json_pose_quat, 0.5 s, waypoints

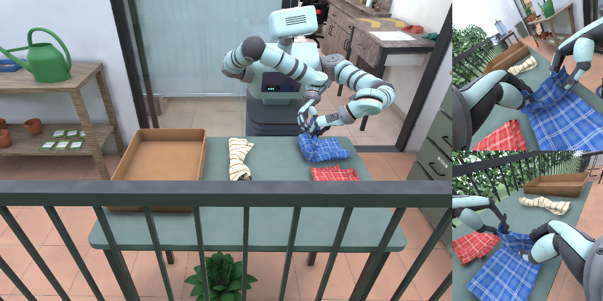R 545 72 897, 72 34 -60, 30 -94 -17, 5, tips 13 32 103, 18 48 104, 4 50 104. L 610 71 908, -27 -12 -96, -7 99 -11, 0, tips 10 -42 101, 17 -47 105, 3 -49 106. Base. Camera 1467 -206 1468, -81 -4 -59, -4 100 -2
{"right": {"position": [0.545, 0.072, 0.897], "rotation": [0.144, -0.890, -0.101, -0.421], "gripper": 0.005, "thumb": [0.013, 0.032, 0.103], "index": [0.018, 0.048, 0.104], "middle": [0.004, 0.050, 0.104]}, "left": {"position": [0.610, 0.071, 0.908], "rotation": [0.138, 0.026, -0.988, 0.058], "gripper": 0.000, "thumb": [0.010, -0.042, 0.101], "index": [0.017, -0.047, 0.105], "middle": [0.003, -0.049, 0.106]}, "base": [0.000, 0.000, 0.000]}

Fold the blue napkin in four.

{"right": {"position": [0.544, 0.073, 0.896], "gripper": 0.014, "thumb": [0.013, 0.026, 0.104], "index": [0.018, 0.053, 0.106], "middle": [0.003, 0.053, 0.105]}, "left": {"position": [0.611, 0.071, 0.909], "rotation": [0.137, 0.027, -0.989, 0.053], "thumb": [0.016, -0.064, 0.088], "index": [0.017, -0.027, 0.095], "middle": [0.004, -0.037, 0.100]}, "base": [0.001, -0.001, 0.000]}
